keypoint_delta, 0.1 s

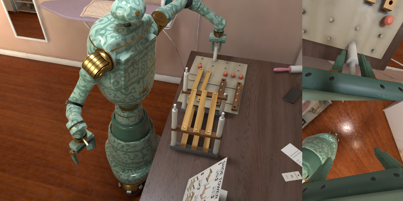R -363 1185 855, 0 100 0, -60 0 -80, 110. L 425 1195 1740, 0 100 0, -96 0 28, 36. Base. Camera 1305, -2 70 72, 100 3 0

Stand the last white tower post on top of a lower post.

R500500500 L500500500534501490465500510 B500500500
